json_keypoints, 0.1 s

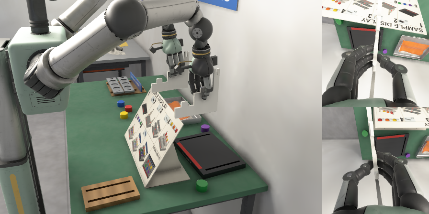R 589 -265 1200, 13 6 -99, -10 99 5, 2, tips 0 -11 144, 23 8 147, 0 9 147, -23 9 147. L 568 -14 1204, 14 -6 -99, -8 99 -7, 2, tips 0 10 145, 23 -10 146, 0 -10 146, -23 -10 146. Base. Camera 162 -1174 1617, 26 87 -43, 96 -28 1
{"right": {"points": [573.6, -271.9, 1319.1, 589.8, -276.0, 1199.8, 587.6, -254.0, 1200.8], "thumb": [0.0, -11.1, 144.4], "index": [23.0, 8.5, 146.7], "middle": [0.0, 8.7, 146.6], "ring": [-23.0, 9.0, 146.6]}, "left": {"points": [550.3, -7.3, 1322.7, 566.8, -2.9, 1203.4, 568.6, -25.0, 1204.9], "thumb": [0.0, 10.1, 144.5], "index": [23.0, -10.1, 145.9], "middle": [0.0, -9.9, 145.9], "ring": [-23.0, -9.7, 145.9]}, "base": [0.0, 0.0, 0.000]}

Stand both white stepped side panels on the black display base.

{"right": {"points": [567.7, -273.7, 1322.6, 584.3, -276.6, 1203.4, 582.3, -256.7, 1204.3], "thumb": [0.0, 10.3, 133.0], "index": [23.0, -4.4, 140.7], "middle": [0.0, -4.2, 140.7], "ring": [-23.0, -2.4, 141.6]}, "left": {"points": [544.3, -9.1, 1326.3, 561.3, -5.7, 1207.2, 562.9, -25.6, 1208.5], "thumb": [0.0, -8.1, 135.4], "index": [23.0, 2.6, 140.2], "middle": [0.0, 2.9, 140.1], "ring": [-23.0, 2.5, 140.6]}, "base": [37.6, 8.7, -0.003]}
